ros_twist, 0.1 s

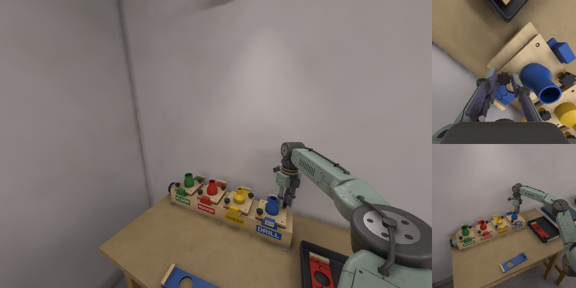R 864 11 130, 0 0 -100, -71 71 0, 30. Base. Camera 239 42 569, 85 43 -29, 45 -89 0

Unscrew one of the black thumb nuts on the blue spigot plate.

twist: {linear: {x: 0.052, y: 0.028, z: 0.002}, angular: {x: 0.00, y: 0.00, z: 0.00}}
gripper: {position: 0.030}
cmd_vel: {linear: {x: 0.000, y: 0.000}, angular: {z: 0.00}}
